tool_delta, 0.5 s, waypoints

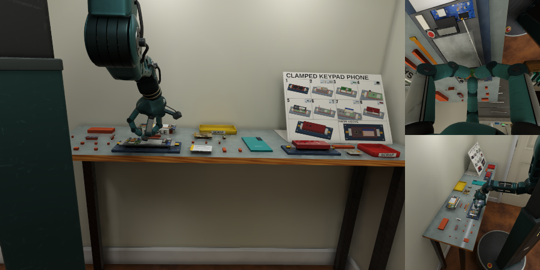R -196 254 831, -30 95 9, -63 -13 -76, 10, tips 0 -14 136, 11 7 136, -12 7 136. Base. Camera 296, 1 28 96, 100 -3 0

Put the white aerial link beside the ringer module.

R500458498506480546502t500499501i501501501m499501501 B500500500
